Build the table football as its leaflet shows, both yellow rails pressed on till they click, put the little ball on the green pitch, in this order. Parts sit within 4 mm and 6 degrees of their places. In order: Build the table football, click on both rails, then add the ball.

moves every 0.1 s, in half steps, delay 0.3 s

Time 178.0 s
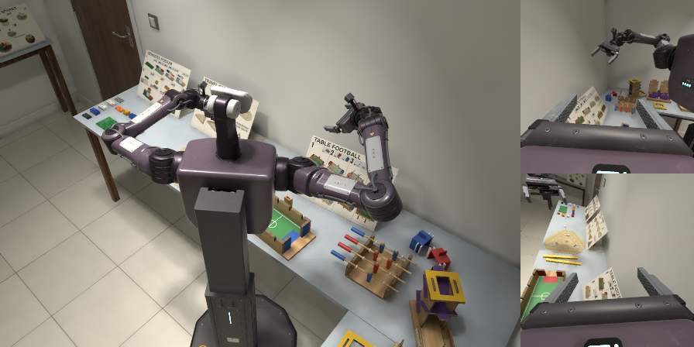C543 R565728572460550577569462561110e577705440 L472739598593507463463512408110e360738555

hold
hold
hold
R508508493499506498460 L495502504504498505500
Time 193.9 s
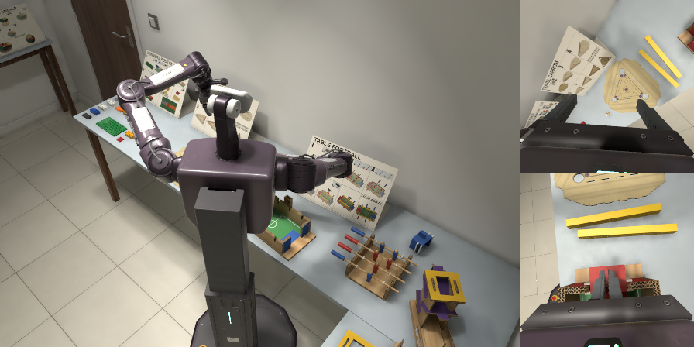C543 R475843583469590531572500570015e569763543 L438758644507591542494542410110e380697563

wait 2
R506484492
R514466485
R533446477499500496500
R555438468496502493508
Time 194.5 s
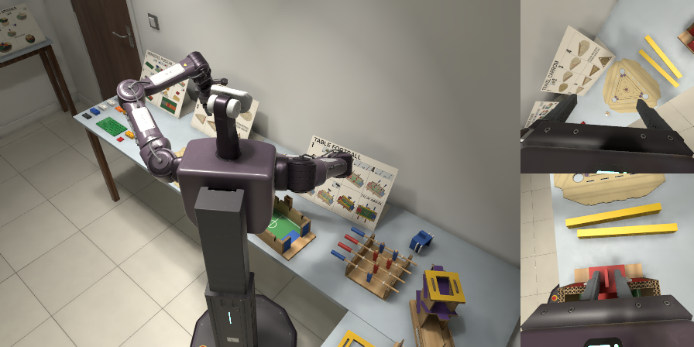C543 R475843583469590531572500570026e569763543 L438758644507591542494542410110e380697563

R582458466494502490500
R601484467494504484500
R610496471497506481500
R610498471500506482500
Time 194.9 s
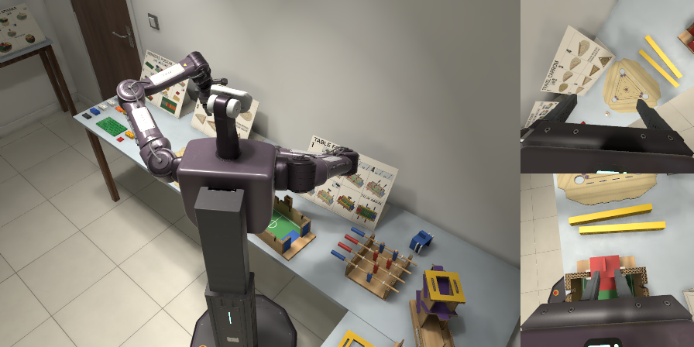C543 R482833578472591530572499569026e575758541 L438758644507591542494542410110e380697563

R610498471501506480500
R608498472503506482500
R608498472501504483500
R608498469500504484500
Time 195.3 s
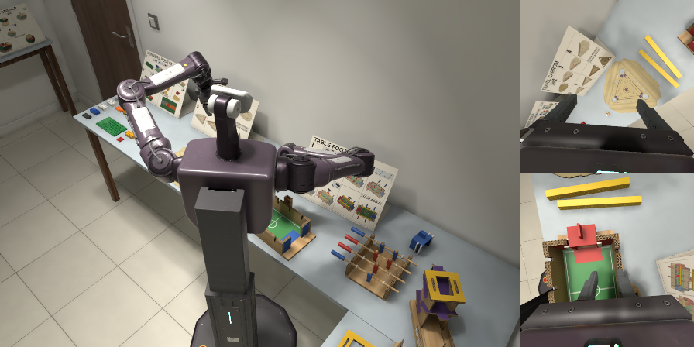C543 R505830572484594529574492567034e587751530 L438758644507591542494542410110e380697563

R607498471498504486500
R605498472495502486500
R605496472495502486500
R605496472495502486500
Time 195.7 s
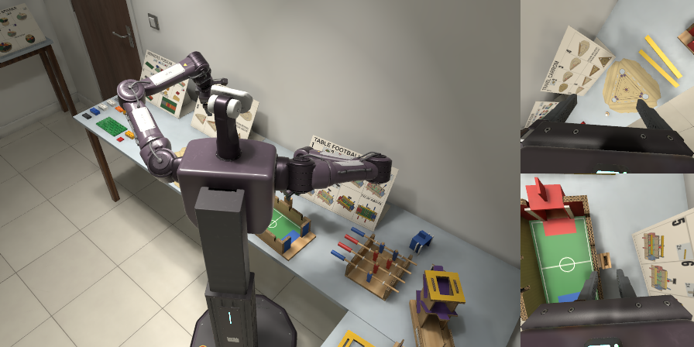C543 R530830566498595530575481564034e597744513 L438758644507591542494542410110e380697563

R606498469494502487500
R606498469492502488500
R606496469492502488500
R606496469492502488500
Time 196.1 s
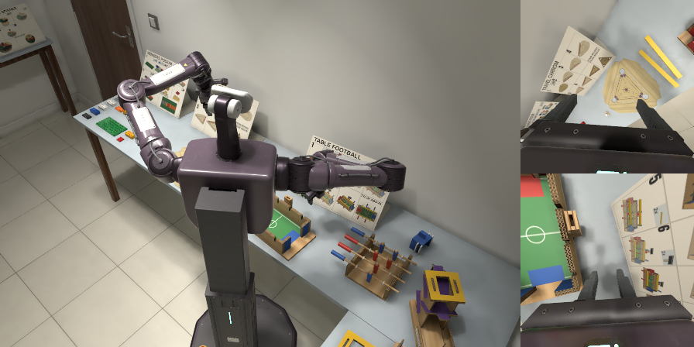C543 R553829560508596527574476563034e601735496 L438758644507591542494542410110e380697564

R604496470492502488500
R604496470492502488500
R604496470492500491500e494486466
R604496470492500491500e492490470
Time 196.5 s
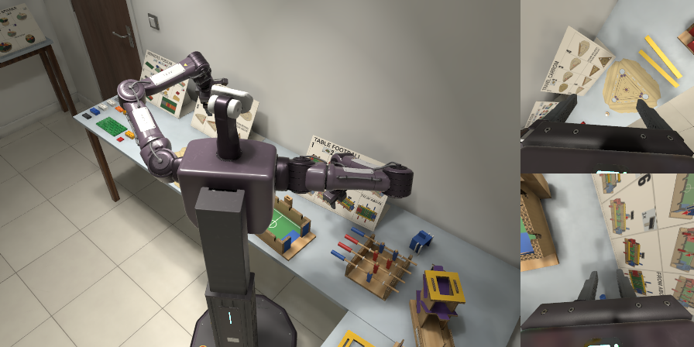C543 R577829553517596521572473564034e601728481 L438758644507591542494542410110e380697564

R603494469492502491500e494492478
R601496467491502492500e495494486
R600496469488502495500
R601496467482504497500
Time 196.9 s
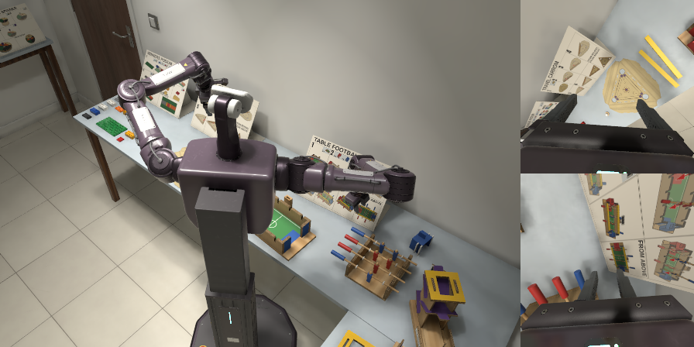C543 R601829547524596515570472565034e599724473 L438758644507591542494542410110e380697564

R601496467476506500500
R602496464469508501500
R600494463466508500500
R596496464466510500500
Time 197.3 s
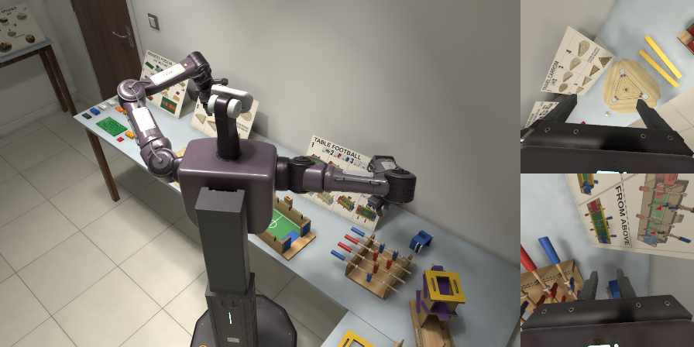C543 R624828539528596505571476567034e599723472 L438758644507591542494542410110e380696564

R586508462470510499500
R570522465476506497500
R544526472486502496500
R520522483493502495500
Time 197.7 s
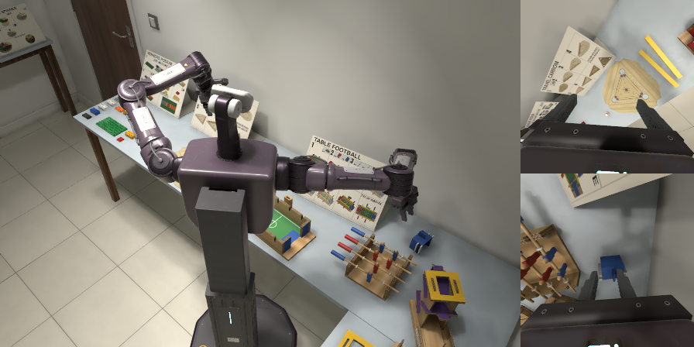C543 R647828532526594479575494565034e602729485 L439758644507591542494542410110e380696564

R506510489
hold
R497498500
hold
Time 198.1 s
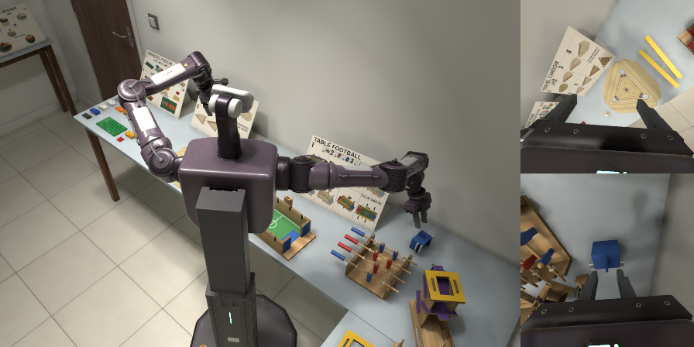C543 R658833526526591467578501563034e601735496 L439758644507591542494542410110e380696563

hold
hold
R496498498
hold
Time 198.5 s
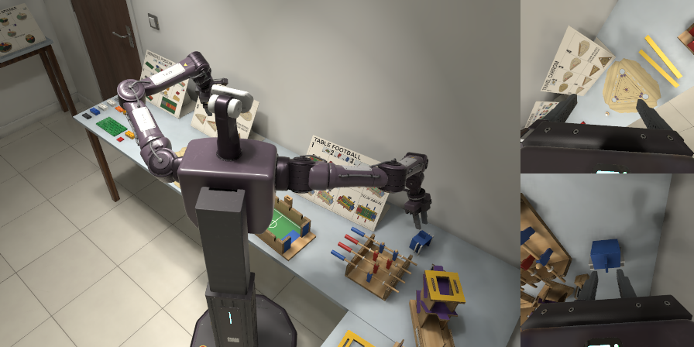C543 R658834526526591467578500563034e601736496 L438758644507591542494542410110e380696563

R496496498
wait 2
R497498497
R499504496
R501514492
R504526489
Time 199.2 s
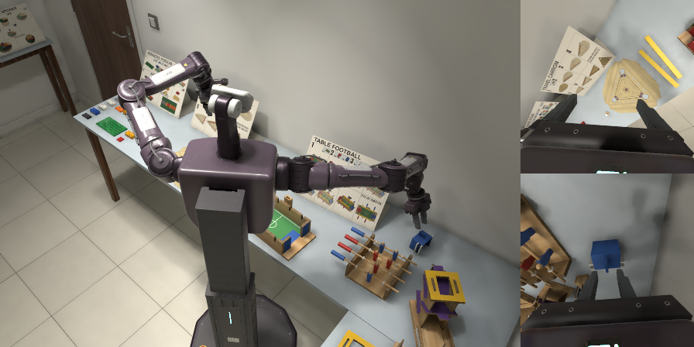C543 R658834526527591467578500563034e601736496 L438758644507591542494542410110e380696563

R508536482
R508536482
R507528486
R505520490502498499500
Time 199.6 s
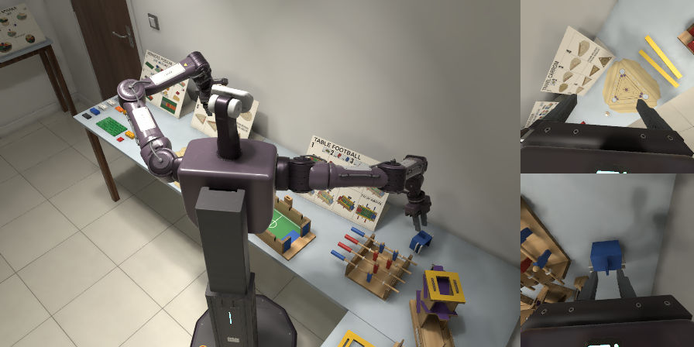C543 R659837525527591467578500563034e601737497 L438758644507591542494542410110e380696564

R502514493
R500508494
hold
hold
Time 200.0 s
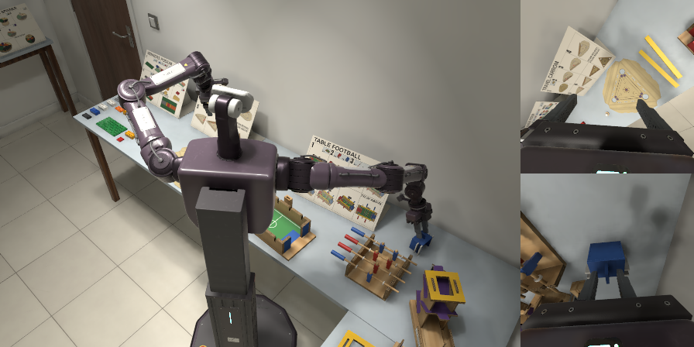C543 R661844522527591467577500563034e601740499 L439758644507591542494542410110e380696564

R499498498500500500466
hold
hold
R496496498
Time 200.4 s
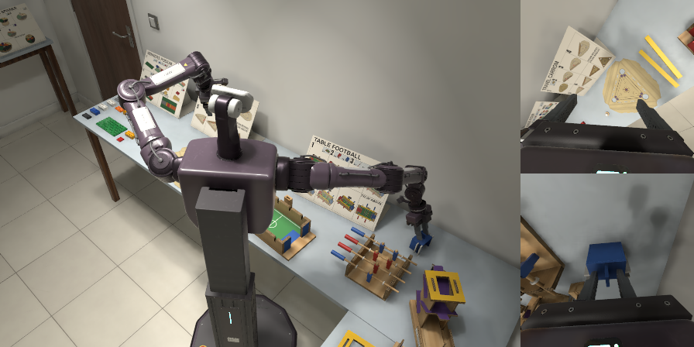C543 R661846521527591468577500564034e600741499 L438758644507591542494542410110e380696563

hold
hold
hold
hold
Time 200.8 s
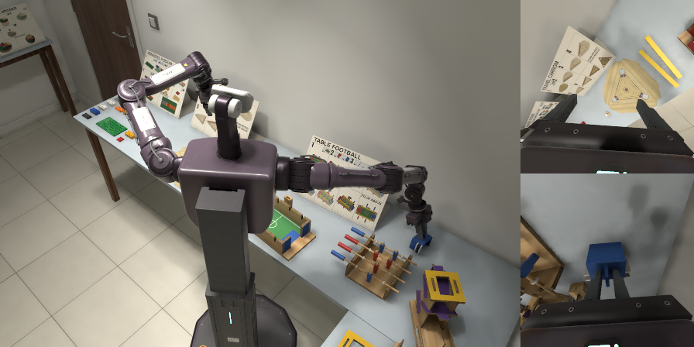C543 R661846521527591467577500564012e600741499 L438758644507591542494542410110e380696564

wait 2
R497484497
R497468497500502500500
R497450497502514499500
R494438500504526499500
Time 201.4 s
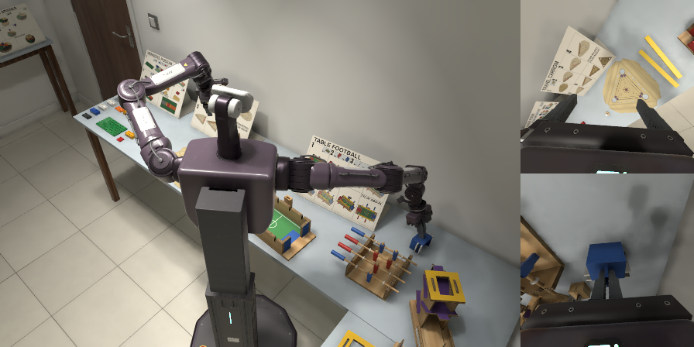C543 R661845521527591467577500564005e600741499 L438758644507591542494542410110e380696564

R495432497507534499500
R493430498510536496500
R490430501513534494500
R483432504516532494500
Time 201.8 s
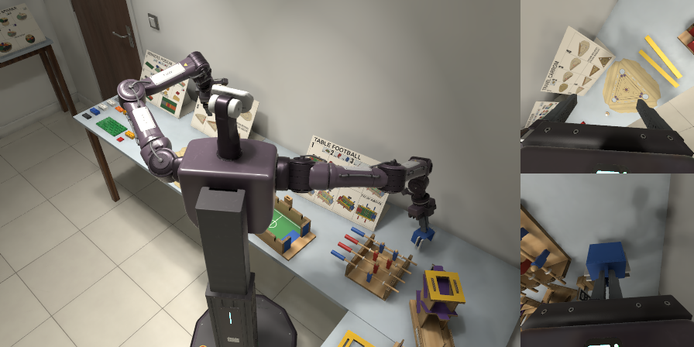C543 R661834521523591466585498553005e601737496 L438758644507591542494542410110e380696563

R473440508518530493500
R461450513520530493500
R452462518520530493500
R445474522520530493500e497486460
